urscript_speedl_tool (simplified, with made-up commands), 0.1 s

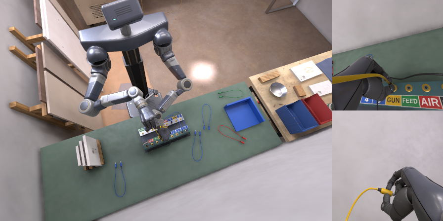R -32 781 183, 43 56 -71, 24 -82 -51, 2, tips 18 34 106, 20 56 108, 6 45 63, -10 43 56, -22 42 51. L -13 1159 193, -12 97 -21, -71 6 70, 0, tips 17 -35 124, 16 -55 126, 6 -43 72, -10 -41 64, -21 -39 58. Base. Camera 2131, 1 94 35, 100 -1 0

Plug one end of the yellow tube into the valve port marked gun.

right: speedl(in_tool([-0.005, 0.001, 0.007, 0.00, 0.00, 0.00]), a=5)
right: rq_move(255)
right: set_thumb([0.000, 0.000, 0.000])
right: set_index([0.000, 0.000, 0.000])
right: set_middle([0.000, 0.000, 0.000])
right: set_ring([0.000, 0.000, 0.000])
right: set_little([0.000, 0.000, 0.000])
left: speedl(in_tool([0.014, -0.005, -0.040, 0.00, 0.00, 0.00]), a=5)
left: rq_move(255)
left: set_thumb([0.000, 0.000, 0.000])
left: set_index([0.000, 0.000, 0.000])
left: set_middle([0.000, 0.000, 0.000])
left: set_ring([0.000, 0.000, 0.000])
left: set_little([0.000, 0.000, 0.000])
set_base([0.000, 0.000, 0.00])
